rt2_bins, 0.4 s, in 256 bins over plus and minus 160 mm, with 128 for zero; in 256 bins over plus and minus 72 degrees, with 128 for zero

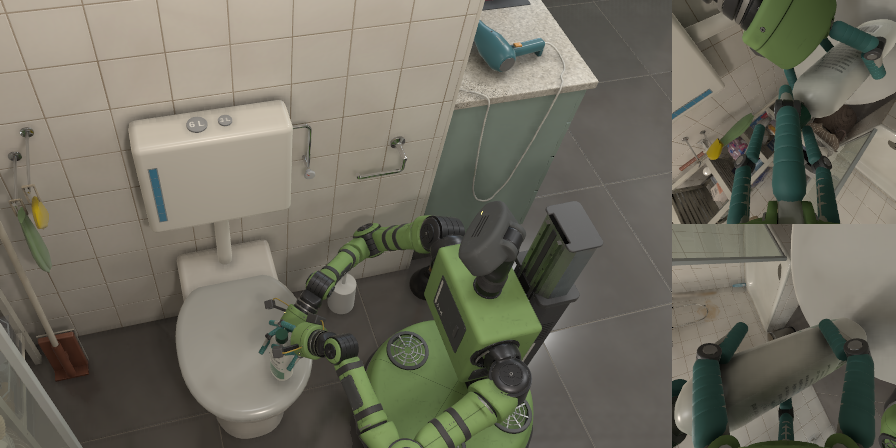R 550 -89 121, 68 54 -50, -2 -66 -75, 88. L 533 -94 245, 48 -62 -62, -38 49 -79, 58. Camera 729 710 1846, -21 -55 -80, -96 27 7

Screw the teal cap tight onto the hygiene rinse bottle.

0 128 128 128 128 128 128 88 128 128 142 138 146 137 111
